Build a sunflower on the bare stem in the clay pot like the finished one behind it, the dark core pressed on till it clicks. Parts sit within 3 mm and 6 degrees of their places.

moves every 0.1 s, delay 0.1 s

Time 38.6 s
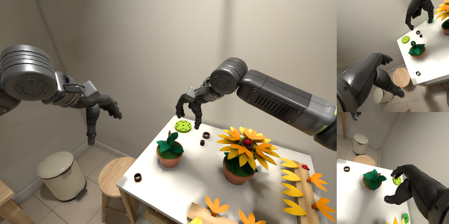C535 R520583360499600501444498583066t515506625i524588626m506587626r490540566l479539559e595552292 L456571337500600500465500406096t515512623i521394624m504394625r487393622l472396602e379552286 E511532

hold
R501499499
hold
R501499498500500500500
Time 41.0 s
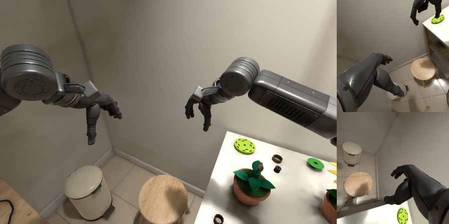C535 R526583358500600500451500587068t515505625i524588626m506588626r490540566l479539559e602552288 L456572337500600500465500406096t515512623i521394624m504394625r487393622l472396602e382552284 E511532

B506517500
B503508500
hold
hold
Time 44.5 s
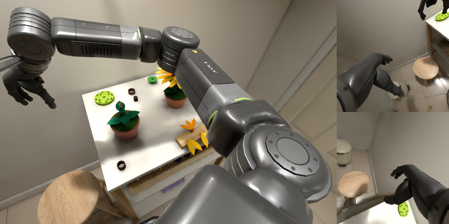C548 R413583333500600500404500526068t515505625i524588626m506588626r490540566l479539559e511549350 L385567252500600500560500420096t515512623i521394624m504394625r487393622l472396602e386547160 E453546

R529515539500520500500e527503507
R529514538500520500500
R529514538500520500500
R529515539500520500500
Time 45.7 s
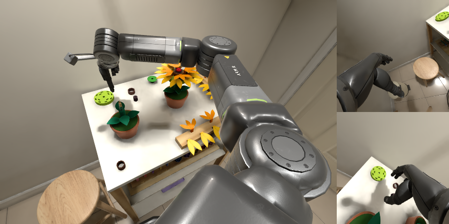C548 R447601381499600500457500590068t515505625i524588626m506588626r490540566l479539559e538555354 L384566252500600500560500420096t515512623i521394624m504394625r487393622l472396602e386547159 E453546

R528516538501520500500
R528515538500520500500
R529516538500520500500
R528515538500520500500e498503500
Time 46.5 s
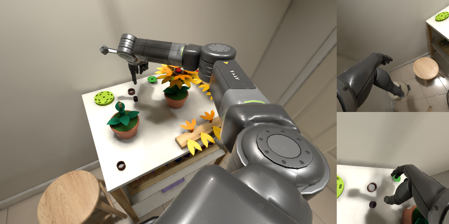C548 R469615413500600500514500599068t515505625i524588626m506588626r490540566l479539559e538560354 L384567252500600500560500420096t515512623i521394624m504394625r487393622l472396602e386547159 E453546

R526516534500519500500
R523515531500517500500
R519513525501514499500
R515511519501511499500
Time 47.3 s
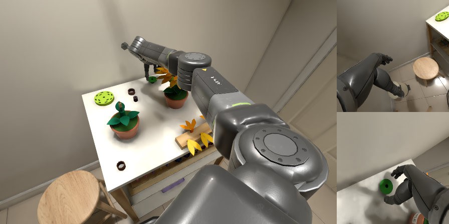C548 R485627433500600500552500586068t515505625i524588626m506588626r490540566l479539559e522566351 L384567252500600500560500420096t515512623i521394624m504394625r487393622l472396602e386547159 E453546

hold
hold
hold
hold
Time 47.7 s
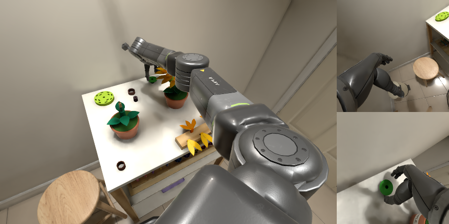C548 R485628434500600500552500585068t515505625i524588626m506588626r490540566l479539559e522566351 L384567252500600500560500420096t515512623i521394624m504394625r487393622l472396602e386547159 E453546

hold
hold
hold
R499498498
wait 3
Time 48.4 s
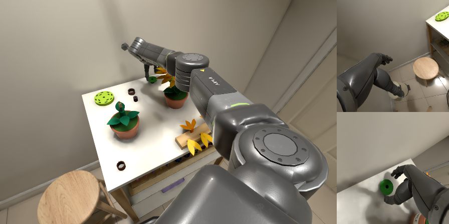C548 R485627434500600500552500585068t515505625i524588626m506588626r490540566l479539559e522566351 L384567252500600500560500420096t515512623i521394624m504394625r487393622l472396602e386547159 E453546

R499506499
R498513499
R498516498
R499513499
R500507499
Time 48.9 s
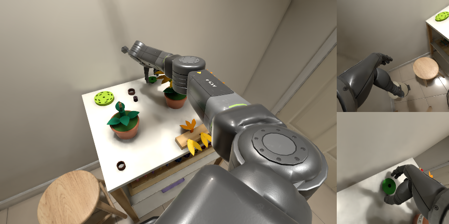C548 R484632434500600500552500585068t515505625i524588626m506588626r490540566l479539559e519568350 L384567252500600500560500420096t515512623i521394624m504394625r487393622l472396602e386547159 E453546

hold
hold
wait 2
Rt500502500i500498500m500497500
Rt500508500i500493500m500492500
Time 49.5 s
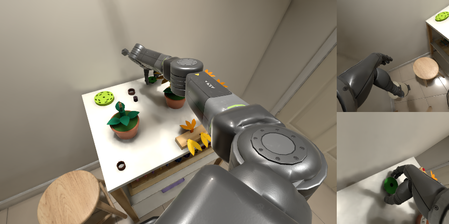C548 R484634434500600500552500585068t515505625i524588626m506588626r490540566l479539559e518569350 L384567252500600500560500420096t515512623i521394624m504394625r487393622l472396602e386547159 E453546

Rt501501500i499500500m500499500
Rt501504500i500499500m500498500r500500499l500501499
Rt500502500i500496500m500496500r500500501l500500501
Rt500504500i500496500l500500501
Rt500504500i500496500m500495500
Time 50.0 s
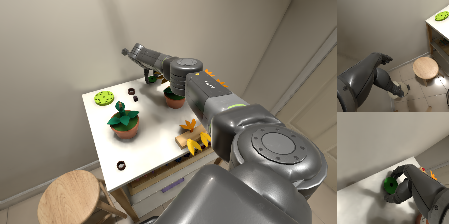C548 R484634434500600500552500585058t515511625i524584626m506583626r490540565l479539559e518569350 L384567252500600500560500420096t515512623i521394624m504394625r487393622l472396602e386547159 E453546

Rt500504500i500496500
Rt500502500i500498500r500500499l500500499
Rt500503499m500498499r500500497l501500498
Rt500504499i500498499m500496499l501500497
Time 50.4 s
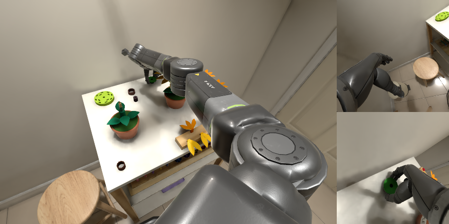C548 R484634434500600500552500585051t515513625i524579626m506579626r490540566l478539560e518569350 L384567252500600500560500420096t515512623i521394624m504394625r487393622l472396602e386547159 E453546

Rr500500497
Rt500504500r500500497l500500498
Rl500501498
Rr499501498
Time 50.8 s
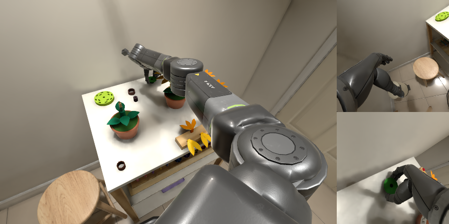C548 R484634434500600500552500585049t515514624i524578625m506577625r491540562l479539557e518569350 L384567252500600500560500420096t515512623i521394624m504394625r487393622l472396602e386547159 E453546

Rt500504500i500498501m500497500
hold
hold
R501493500t500503500
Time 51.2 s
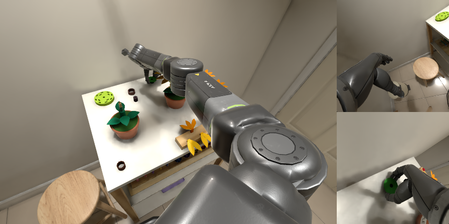C548 R484634434500600500552500585048t515515624i524578626m506577625r490541561l479540555e518569350 L384567252500600500560500420096t515512623i521394624m504394625r487393622l472396602e386547159 E453546

R501486499t500502500r500500501
R499476494500499500500i500500499l500500501
R498469486500497500500t500502500m500499500r500500502e528483509
R494462474500496500500t500501500l500499502
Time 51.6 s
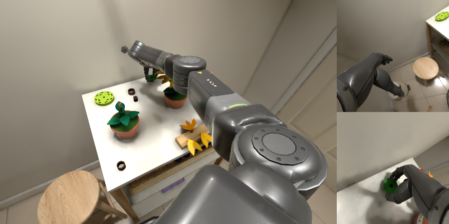C548 R484629433500600500552500586047t515514624i524577626m506577626r490541561l479540556e521567351 L384567252500600500560500420096t515512623i521394624m504394625r487393622l472396602e386547159 E453546

R493461462499495500500r500500502
R490463454499494500500
R490466450500494500500
R488469448500494500500r500500501l501500501
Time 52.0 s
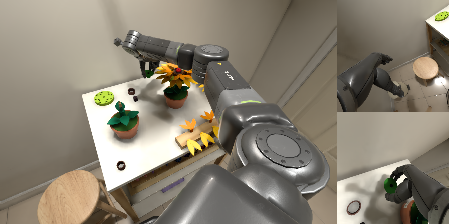C548 R480615420500600500546500589048t515514624i524578625m506577626r490541564l478539557e536560354 L384567252500600500560500420096t515512623i521394624m504394625r487393622l472396602e386547159 E453546

R488470448499494500500e514487501
R488473446499494500500
R488475446499494500500
R487476445499494500500
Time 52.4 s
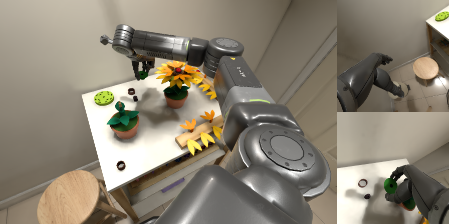C548 R476603399500600501538499592048t515514624i524578625m506577626r490541564l479539558e543556354 L384567252500600500560500420096t515512623i521394624m504394625r487393622l472396602e386547159 E453546

R487477445499494500500
R487478444499494500500e491488501
R487479444499494500500e487475500
R487482447499495500500e484469499
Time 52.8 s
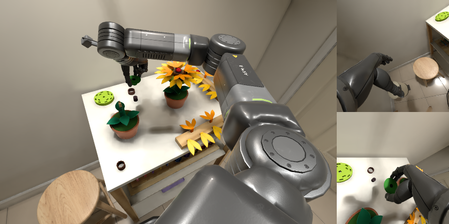C548 R470593377500600501530499595048t515514624i524578625m506577626r490541564l479539558e542553354 L384566252500600500560500420096t515512623i521394624m504394625r487393622l472396602e386547159 E453546

R488484451499495500500e484468498
R491489459499496500500e484473497
R493491468500497500500e486477497
R494494476499497500500e488480496 Le500500500
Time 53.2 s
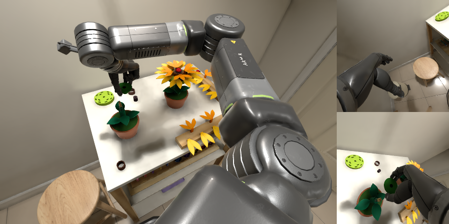C548 R466588358500600501524499597048t515514624i524578625m506577626r490541564l479539558e536541354 L384567252500600500560500420096t515512623i521394624m504394625r487393622l472396602e386547160 E453546

R496498481e490483496
R497500487499499500500e494486497
R499502490500499500500e495492498
R500501495e497497499
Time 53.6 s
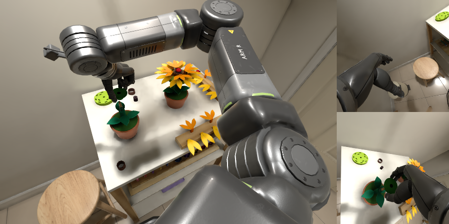C548 R464587349500600500521500598048t515514624i524578625m506577626r490541564l479539558e532534352 L384567252500600500560500420096t515512623i521394624m504394625r487393622l472396602e386547160 E453546

hold
hold
hold
hold
hold
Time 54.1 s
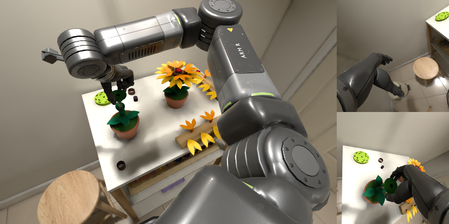C548 R463587348500600500520500598048t515514624i524578625m506577626r490541564l479539558e531533352 L384567252500600500560500420096t515512623i521394624m504394625r487393622l472396602e386547160 E453546

hold
hold
R501500500
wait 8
R500501501501500497500
R498503502501500494500e488493497
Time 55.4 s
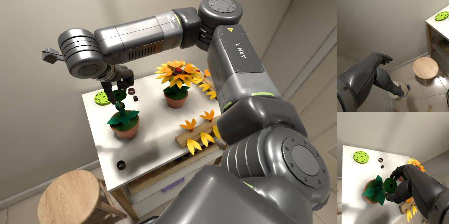C548 R463588348500600500520500598048t515514624i524578625m506577626r490541564l479539558e531533352 L384567252500600500560500420096t515512623i521394624m504394625r487393622l472396602e386547160 E453546

R498506502
R499507501e494493497
R501508500e498494498
R501506500e498494498
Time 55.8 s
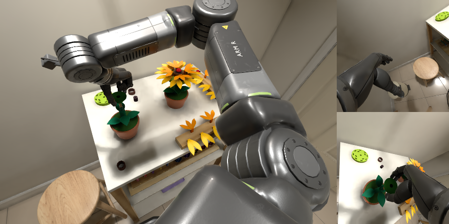C548 R463590349505600501520498598048t515514624i524578625m506577626r490541564l479539558e528531351 L384567252500600500560500420096t515512623i521394624m504394625r487393622l472396602e386547160 E453546

R501503500e499493498
R501502499e498494498
R501500499
hold
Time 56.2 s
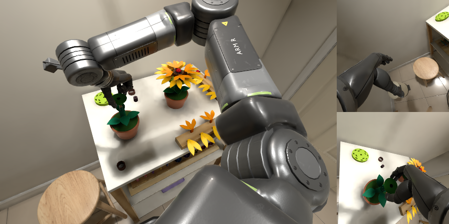C548 R463592349505600501520498598048t515514624i524578625m506577626r490541564l479539558e527529350 L384567252500600500560500420096t515512623i521394624m504394625r487393622l472396602e386548160 E453546

R502500500
hold
R502500501
hold
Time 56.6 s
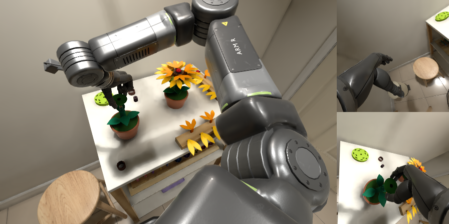C548 R463593349505600501520498598048t515514624i524578625m506577626r490541564l479539558e528529351 L384567252500600500560500420096t515512623i521394624m504394625r487393622l472396602e386548160 E453546

R501500501
R500500500
R500502500
R501504500
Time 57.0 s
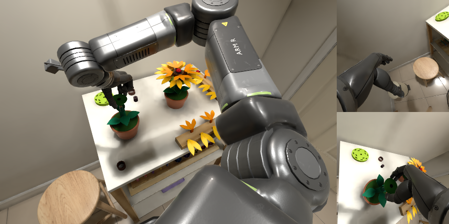C548 R463593349505600501520498598048t515514624i524578625m506576626r490541564l479539558e528529351 L384567252500600500560500420096t515512623i521394624m504394625r487393622l472396602e386548160 E453546

R501507500
R501510499t500501500i500501501m500502500r500500501l500500501
R501513499t499500500m500503500
R501514500i500501500r500500501
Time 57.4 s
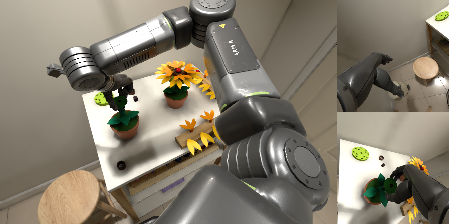C548 R463597349505600501520498598049t515514624i524578625m506578626r490541565l479539559e527531351 L384567252500600500560500420096t515512623i521394624m504394625r487393622l472396602e386548160 E453546

R501512500
R501509500
Rt501500500
hold
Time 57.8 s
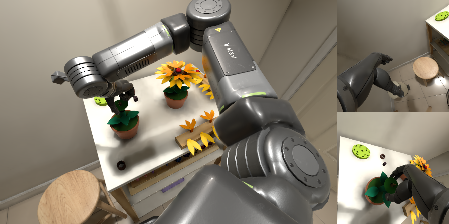C548 R463601349505600501520498598050t514514624i524579625m506579626r490541566l479539559e526533351 L384567252500600500560500420096t515512623i521394624m504394625r487393622l472396602e386548160 E453546

hold
hold
hold
Rt500498500i500503500m500503500
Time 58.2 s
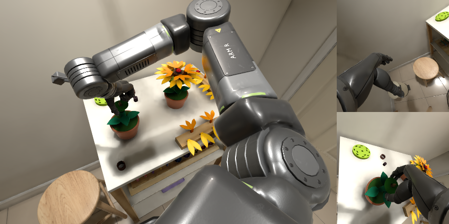C548 R463601349505600501520498598050t515514624i524579625m506579626r490541566l479539559e526534351 L384567252500600500560500420096t515512623i521394624m504394625r487393622l472396602e386548160 E453546

Rt500492500i500508500m500508500
Rt500491500i500509500m500508500
hold
hold
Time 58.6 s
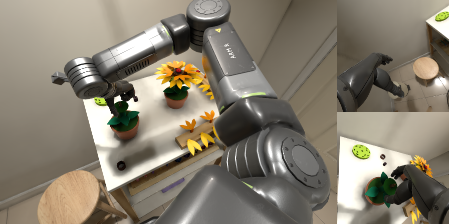C548 R463601349505600501520498598065t515507625i524587625m506587626r490541566l479539559e526534351 L384567252500600500560500420096t515512623i521394624m504394625r487393622l472396602e386548160 E453546

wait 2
R501496500
R501491500
R501487500
R501485501500499500500t500498500i500503500m500503500
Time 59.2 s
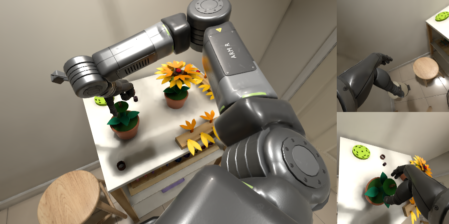C548 R463600349505600501520498598068t515505624i524588625m506588626r490541566l479539559e526533351 L384567252500600500560500420096t515512623i521394624m504394625r487393622l472396602e386548160 E453546

R496485507500493499500t500492500i500508500m500509500e504491498
R489486515500486498500t500487499i500513500m500514499e505490498
R484491522500482498500t500486498i500514499m500515499
R481497526500481498500
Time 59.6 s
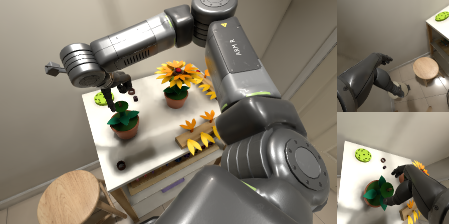C548 R461594352506600502511498599084t515497624i524597625m506596626r490541566l479539559e528529351 L384567252500600500560500420096t515512623i521394624m504394625r487393622l472396602e386547160 E453546

R480504527500481498500t500495499m500505500
R480506527500480498500
R480509526500480499500
R480510526500480499500
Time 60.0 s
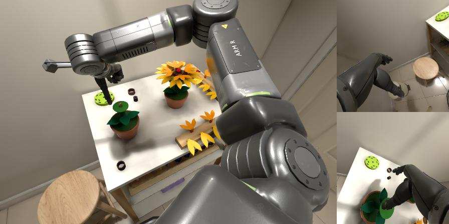C548 R452595363509600503484498599096t515488623i524606624m506607625r490541566l479539559e529531351 L384567252500600500560500420096t515512623i521394624m504394625r487393622l472396602e386547160 E453546

R480511525501480499500e497506501
R481512525501480499500
R481514524501480499500
R482516523501481499500
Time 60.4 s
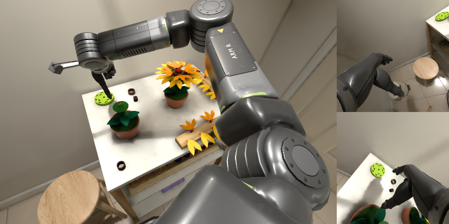C548 R444600374511599506457499590096t515488623i524606624m506607625r490541566l479539559e528534352 L384567252500600500560500420096t515512623i521394624m504394625r487393622l472396602e386547159 E453546

R482517523501480499500
R483518523501480499500
R484520521501480499500
R484522520502480499500
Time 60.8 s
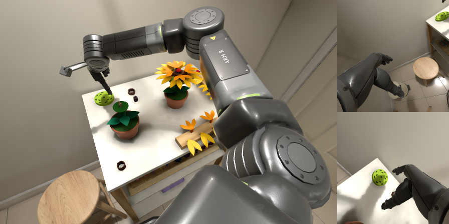C548 R437607384511599510434500575096t515488623i524606624m506607625r490541566l479539559e525540352 L384567252500600500560500420096t515512623i521394624m504394625r487393622l472396602e386547159 E453546

R485524518502480499500e486516499
R486526517502480499500e486517498
R489527514502481500500
R492528511502482500500
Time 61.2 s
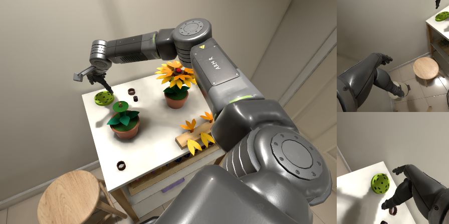C548 R430616392510598515416500554096t515488623i524606624m506607625r490541566l479539559e520546352 L384567252500600500560500420096t515512623i521394624m504394625r487393622l472396602e386547159 E453546

R495524507501485500500
R497521504501487500500
R499516502501490500500
R500512500501493500500
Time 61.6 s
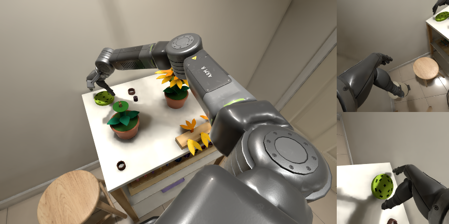C548 R427626395506598519406500534096t515488623i524606624m506607625r490541566l479539559e516555351 L385567252500600500560500420096t515512623i521394624m504394625r487393622l472396602e386547159 E453546

R500505500501496500500
hold
hold
hold
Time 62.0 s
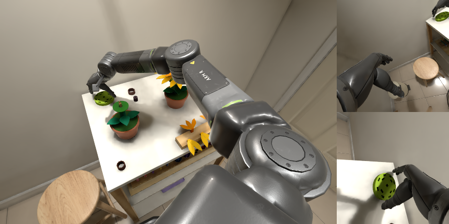C548 R427630396506598520404500527096t515488623i524606624m506607625r490541566l479539559e516558351 L385567252500600500560500420096t515512623i521394624m504394625r487393622l472396602e386547159 E453546

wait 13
R501505498
R500511498500499500500
R500515498
R500512499
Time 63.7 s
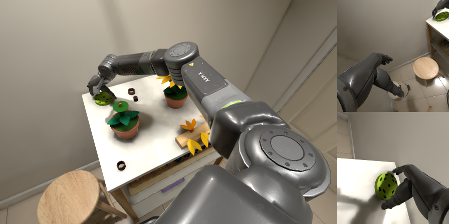C548 R427633395506598520404500527096t515488623i524606624m506607625r490541566l479539559e515559351 L385567252500600500560500420096t515512623i521394624m504394625r487393622l472396602e386547159 E453546

R501507500
hold
hold
hold
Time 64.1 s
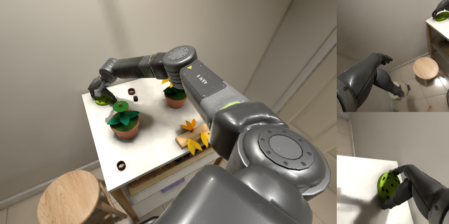C548 R427636395505598520404500527096t515488623i524606624m506607625r490541566l479539559e515562350 L385567252500600500560500420096t515512623i521394624m504394625r487393622l472396602e386547159 E453546

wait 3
Rt500509502i500497501m500497500
Ri500495501m500495500
Rt500507501m500495500
Ri500495500m500495500
Rt500501500i500499500m500499500
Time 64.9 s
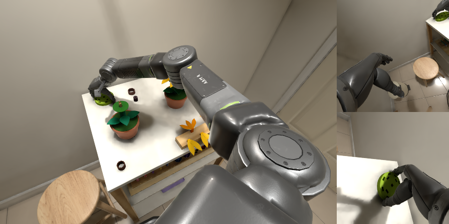C548 R427636395505598520404500527091t515496624i524601625m506602625r490541566l479539559e515562350 L385567252500600500560500420096t515512623i521394624m504394625r487393622l472396602e386547159 E453546

Rt500506501i499497501m500498500r500500499l500500499
Ri499498501r500500497l501500497
Rt500507501i500495501m500497500
Rr500500497
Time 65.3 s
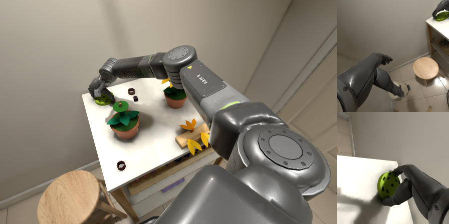C548 R427636395505598520404500527088t515497624i524601625m506600625r490541564l479539558e515562350 L385567252500600500560500420096t515512623i521394624m504394625r487393622l472396602e386547159 E453546

Rr500500497l500500498
hold
hold
R500492499t500504501i499498501r500501499l500501499
R501486498
